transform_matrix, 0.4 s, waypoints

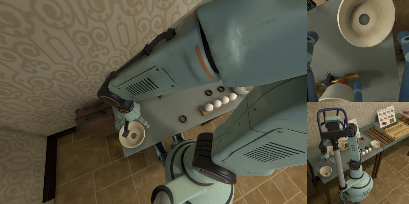R 221 215 147, 0 -1 -100, 77 63 -1, 142, tips 0 -82 146, 71 41 146, -71 41 147. Base. Head -22 62. Camera 37 186 625, 44 -18 -88, -38 -93 0
matrix: -0.634 0.773 0.001 0.221 0.773 0.634 -0.012 0.215 -0.010 -0.007 -1.000 0.147; gripper: 0.142; thumb: 0.000 -0.082 0.146; index: 0.071 0.041 0.146; middle: -0.071 0.041 0.147
base: 0.000 0.000 0.000
head: -0.385 1.080

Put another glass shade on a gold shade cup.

matrix: -0.634 0.773 -0.009 0.180 0.773 0.634 0.002 0.248 0.008 -0.005 -1.000 0.097; thumb: 0.000 -0.083 0.146; index: 0.072 0.042 0.147; middle: -0.072 0.041 0.146
